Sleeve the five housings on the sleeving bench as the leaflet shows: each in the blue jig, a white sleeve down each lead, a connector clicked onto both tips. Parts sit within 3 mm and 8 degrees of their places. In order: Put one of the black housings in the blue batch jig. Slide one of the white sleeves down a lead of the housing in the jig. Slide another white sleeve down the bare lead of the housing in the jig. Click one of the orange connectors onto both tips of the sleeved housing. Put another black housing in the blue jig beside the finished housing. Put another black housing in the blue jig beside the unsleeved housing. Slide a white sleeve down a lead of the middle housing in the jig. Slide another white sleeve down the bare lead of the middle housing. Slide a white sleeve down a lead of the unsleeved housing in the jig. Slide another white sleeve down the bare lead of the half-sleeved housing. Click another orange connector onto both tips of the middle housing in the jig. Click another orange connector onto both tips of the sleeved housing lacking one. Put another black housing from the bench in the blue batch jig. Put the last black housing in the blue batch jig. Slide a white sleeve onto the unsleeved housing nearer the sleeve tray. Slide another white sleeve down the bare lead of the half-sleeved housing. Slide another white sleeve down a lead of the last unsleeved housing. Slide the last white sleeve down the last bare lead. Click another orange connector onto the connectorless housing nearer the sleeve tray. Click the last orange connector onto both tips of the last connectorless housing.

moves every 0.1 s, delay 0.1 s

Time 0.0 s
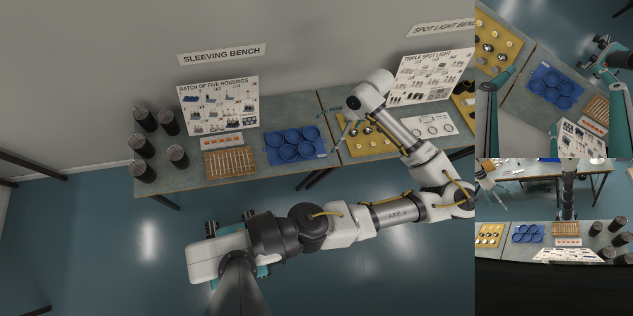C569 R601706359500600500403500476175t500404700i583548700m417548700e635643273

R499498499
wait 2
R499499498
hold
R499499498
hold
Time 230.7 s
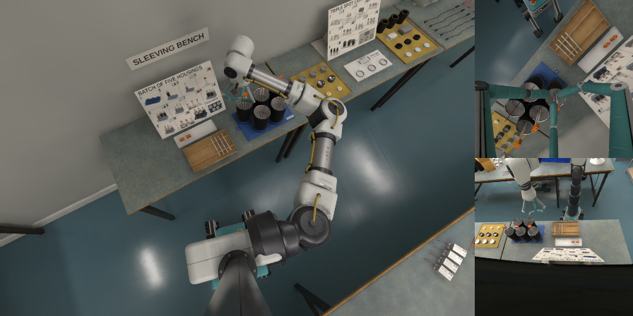C569 R497712400500600500430500572017t500485667i513507667m487507667e572658347

R440518474500468500500t500500501i500500501m500500501
R451534478499468501500
R461548483499468501500
R471561487500468501500m498501501e483527499
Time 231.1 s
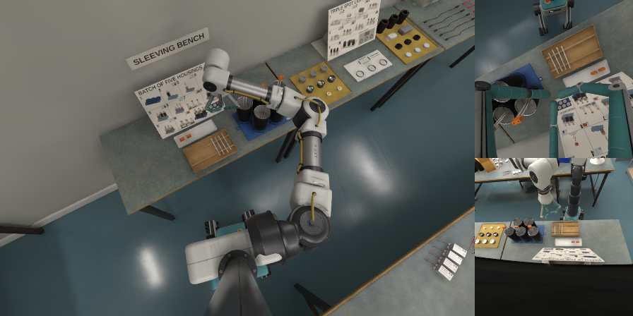C569 R479720392500600500409500541015t500486667i512507667m488507667e560661350

R476569488500468500500t500499500e485529497
R478572489501468500500e485530496
R478573489501468500500e483537493
R478573490501468501500e481539491
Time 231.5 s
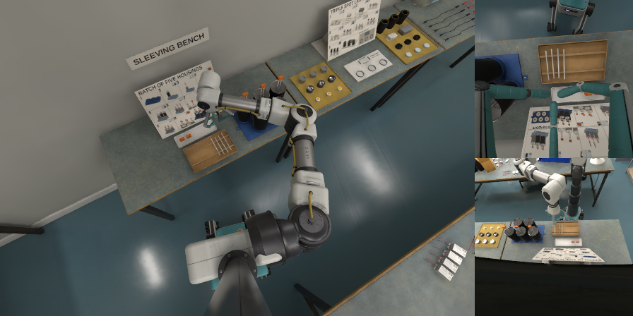C569 R470743389501600499400501504017t500485667i512507667m487507668e553670349

R479573490500469501500e479537490
R480571490500471501500e478532490
R482567491501474500500
R486558493501479500500
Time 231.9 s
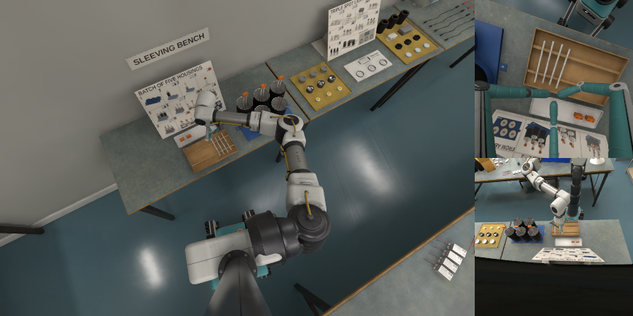C569 R463768386500600499405500469017t500485667i512507667m487507668e546682346

R490548494501485500500
R494533497501492501500
R497522497
hold
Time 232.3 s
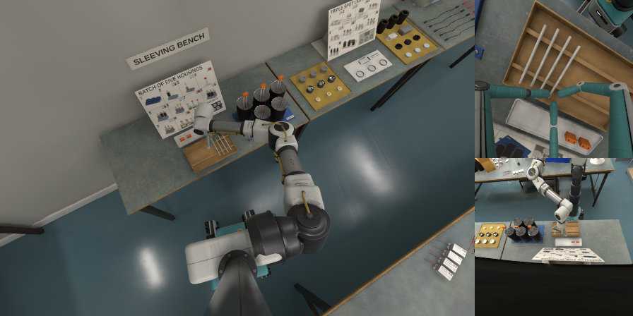C569 R460784384500600499411500454017t500485667i512507667m487507668e540690343

R500504499
hold
R500499499
hold
hold
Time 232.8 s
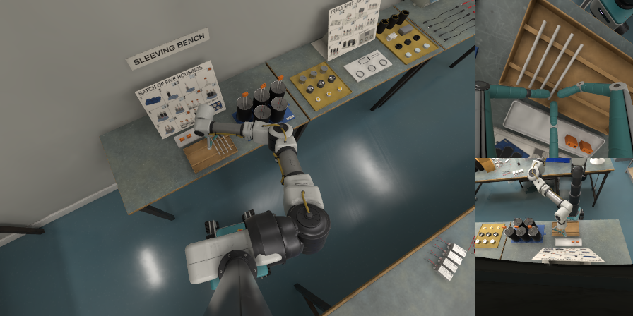C569 R460786385500600500411500454017t500485667i512507667m487507668e539691343

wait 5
R500499500
hold
hold
R499499499
hold
hold
Re499506497
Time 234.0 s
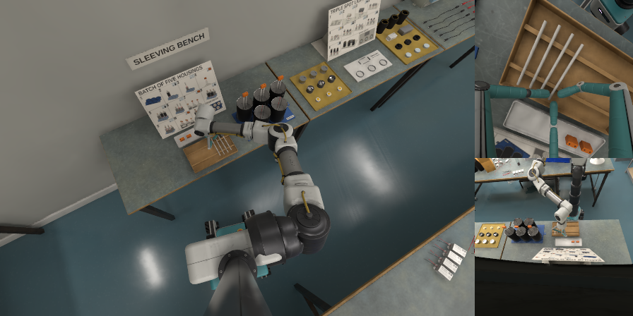C569 R460786385500600500411500454017t500485667i512507667m487507668e539691343

R499499499e498519491
Re496531484
Re493537479
Re490538476
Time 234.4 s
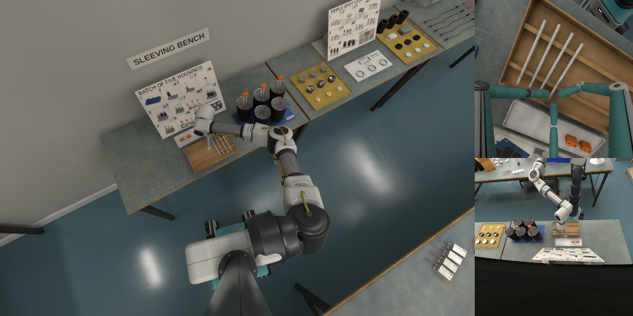C569 R460786385500600500411499453017t500485667i512507667m487507668e539696340

R500499499e487536474
Re484535473
Re480532472
Re477529472
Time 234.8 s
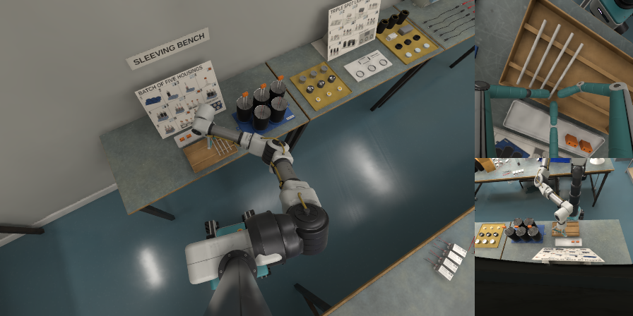C569 R460786385499600499412499453017t500485667i512507667m487507668e535709332

Re474526472
Re472523472
Re477516478
hold
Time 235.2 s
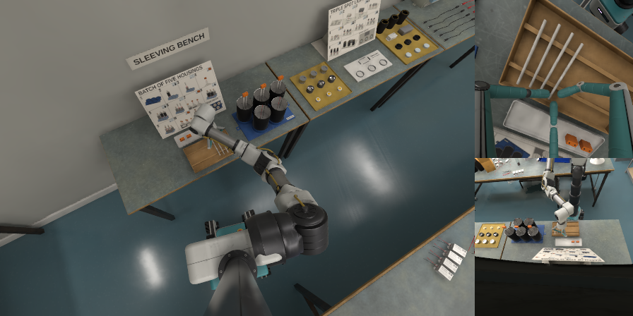C569 R460786385499600499411499453017t500485667i512507667m487507668e527718322

R500499499
hold
hold
hold
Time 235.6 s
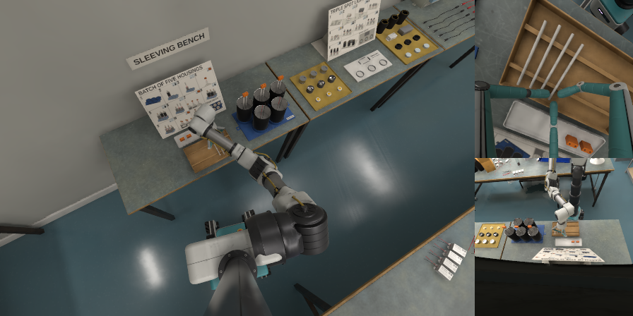C569 R460786385500600500411500454017t500485667i512507667m487507668e524720319

R500502499
R500505499
R500508499
R500508499
R500506499
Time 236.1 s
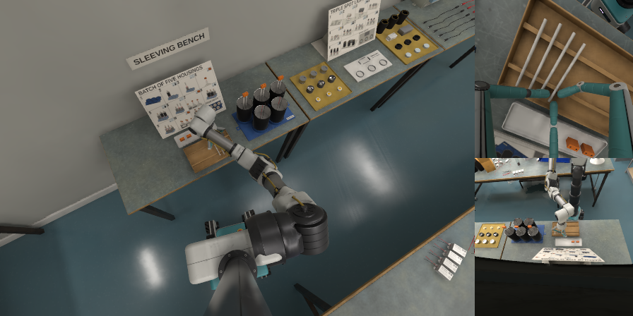C569 R461788385500600500411500454017t500485667i512507667m487507668e524721319

hold
hold
Rt500503500i498499500m502499500
Rt500505500i496498500m504498500
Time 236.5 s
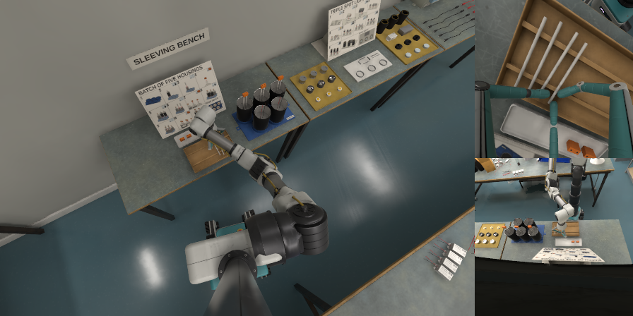C569 R461789385500600500411500454016t500485667i512507667m487507667e524721319

Rt500505500i496498500
Rt500505500i496498500m504498500
Rt500505500i496498500m504498500
Rt500500499i496498501m504497500
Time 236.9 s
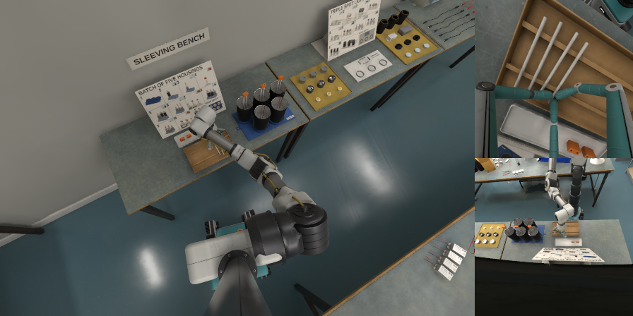C569 R461789385500600500411500454005t500491668i508505667m492505667e524721319

Rt500499500i496497501m504497500
Rm504496499
Rt500503499i499498499m502499498
Rt500506497i497497497m504498496
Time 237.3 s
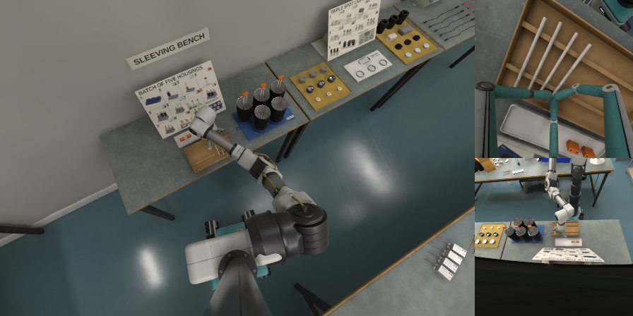C569 R461789385500600500411500454002t500490668i505503668m495503668e524721319

hold
Ri496497498m504497497
Ri496497497
hold
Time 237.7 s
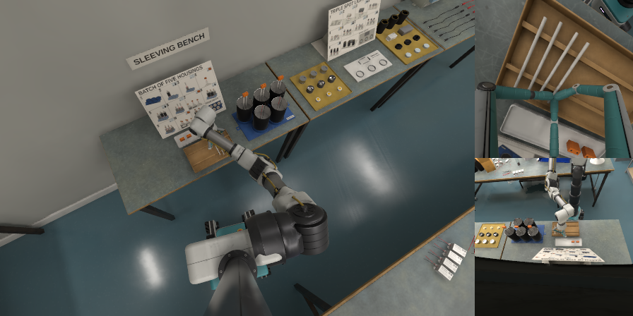C569 R461789385500600500411500454001t500492667i505504667m495504668e524721319

hold
R499496499
R500492499
R504483499502499500500
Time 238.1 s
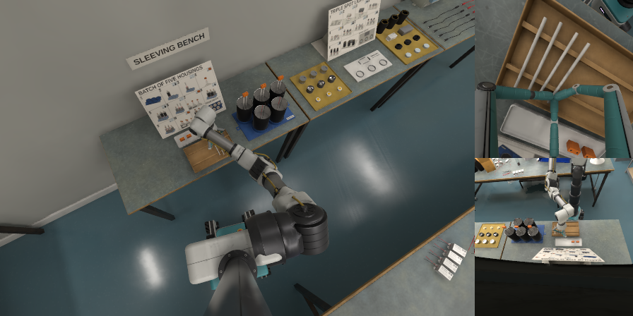C569 R461789385500600500411500454001t500493666i505504667m495504668e524721319

R511473498504499501500
R523462497507499503500
R535454497509499506500
R547447497513498508500
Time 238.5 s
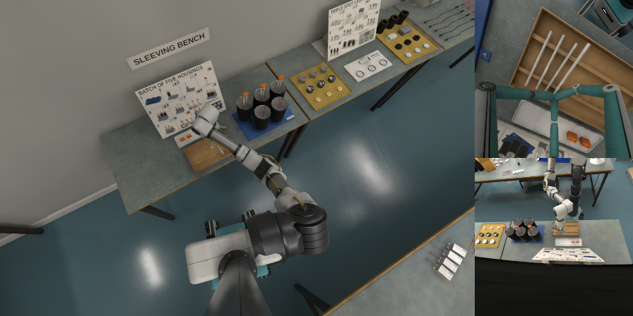C569 R465780385498600505412500453001t500493666i505504667m495504668e530722318

R556443496515497509500e565515481
R561441495518496510500e570513477
R563440496520496511500e573509472
R562441497522496513500e576506467
